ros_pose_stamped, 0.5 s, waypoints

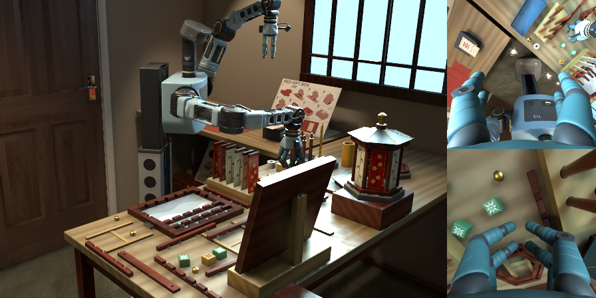R 515 -191 81, -1 1 -100, 88 48 -1, 13, tips 18 -16 129, 19 14 128, -19 13 128, -19 -13 128. L 396 113 503, 0 0 -100, 0 -100 0, 112, tips 19 66 131, 19 -66 131, -19 -66 131, -19 66 131. Base. Camera 493 -2134 765, -12 94 -30, 99 14 2
right_pose: {position: {x: 0.5147, y: -0.1908, z: 0.0811}, orientation: {x: -0.510, y: -0.860, z: -0.002, w: 0.008}}
right_gripper: {position: 0.0129}
right_thumb: {thumb_x: 0.0184, thumb_y: -0.0155, thumb_z: 0.1293}
right_index: {index_x: 0.0186, index_y: 0.0135, index_z: 0.1284}
right_middle: {middle_x: -0.0186, middle_y: 0.0135, middle_z: 0.1284}
right_ring: {ring_x: -0.0186, ring_y: -0.0134, ring_z: 0.1285}
left_pose: {position: {x: 0.3960, y: 0.1135, z: 0.5035}, orientation: {x: -1.000, y: 0.000, z: 0.001, w: 0.001}}
left_gripper: {position: 0.1117}
left_thumb: {thumb_x: 0.0186, thumb_y: 0.0661, thumb_z: 0.1310}
left_index: {index_x: 0.0186, index_y: -0.0661, index_z: 0.1310}
left_middle: {middle_x: -0.0186, middle_y: -0.0661, middle_z: 0.1310}
left_ring: {ring_x: -0.0186, ring_y: 0.0661, ring_z: 0.1310}
base: {forward: 0.0000, left: 0.0000, turn_left: 0.000}

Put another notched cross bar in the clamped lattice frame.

right_pose: {position: {x: 0.6218, y: -0.2093, z: 0.0694}, orientation: {x: -0.334, y: -0.942, z: -0.001, w: 0.002}}
right_gripper: {position: 0.0231}
right_thumb: {thumb_x: 0.0184, thumb_y: -0.0189, thumb_z: 0.1303}
right_index: {index_x: 0.0186, index_y: 0.0198, index_z: 0.1310}
right_middle: {middle_x: -0.0186, middle_y: 0.0198, middle_z: 0.1311}
right_ring: {ring_x: -0.0186, ring_y: -0.0197, ring_z: 0.1311}
left_pose: {position: {x: 0.3956, y: 0.1139, z: 0.5036}, orientation: {x: -1.000, y: 0.001, z: 0.000, w: 0.000}}
base: {forward: 0.0000, left: 0.0001, turn_left: 0.000}
